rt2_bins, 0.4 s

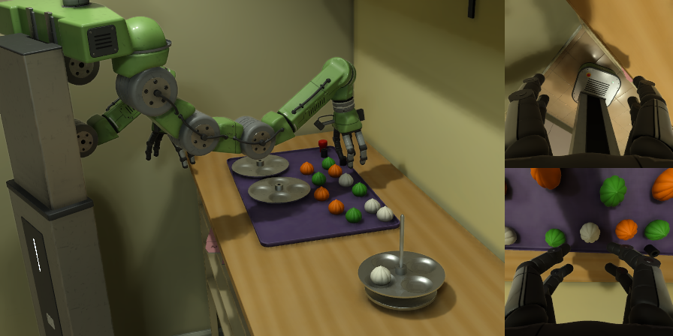R 664 -276 938, 12 -6 -99, 41 91 -1, 53, tips 19 -35 147, 18 35 147, -18 34 146, -18 -34 146. L 345 193 901, 0 0 -100, 31 -95 0, 126, tips 18 74 147, 18 -74 147, -18 -74 147, -18 74 147. Base. Camera -632 -1531 1663, 55 74 -38, 78 -62 -6

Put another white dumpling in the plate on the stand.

0 130 131 122 128 128 128 146 128 128 128 128 128 128 128 128 128 128 128 128 128 128 128 128 128 128 0 128 128 128 128 128 128 128 128 128 128 128 128 128 128 128
